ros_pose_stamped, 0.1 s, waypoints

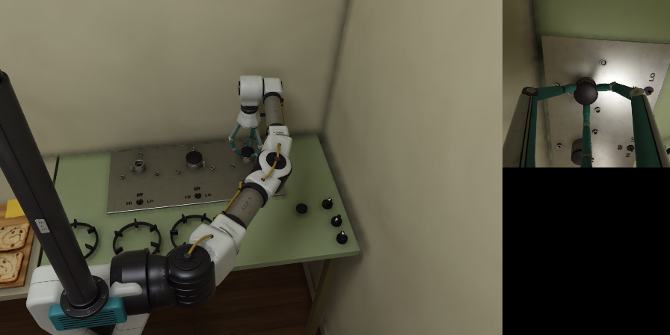R 700 -436 48, 0 1 -100, -90 44 1, 43, tips 0 -28 198, 23 14 198, -24 15 199. Base. Camera -444 -243 1227, 66 -12 -74, -15 -99 3
pose: {position: {x: 0.7001, y: -0.4365, z: 0.0479}, orientation: {x: -0.529, y: 0.849, z: 0.004, w: 0.000}}
gripper: {position: 0.0429}
thumb: {thumb_x: 0.0000, thumb_y: -0.0284, thumb_z: 0.1980}
index: {index_x: 0.0234, index_y: 0.0141, index_z: 0.1983}
middle: {middle_x: -0.0237, middle_y: 0.0145, middle_z: 0.1987}
base: {forward: 0.0000, left: 0.0000, turn_left: 0.000}

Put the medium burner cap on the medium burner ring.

pose: {position: {x: 0.7000, y: -0.4368, z: 0.0421}, orientation: {x: -0.529, y: 0.849, z: -0.002, w: -0.002}}
gripper: {position: 0.0279}
thumb: {thumb_x: 0.0000, thumb_y: -0.0016, thumb_z: 0.1899}
index: {index_x: -0.0106, index_y: -0.0084, index_z: 0.1843}
middle: {middle_x: 0.0109, middle_y: -0.0072, middle_z: 0.1838}
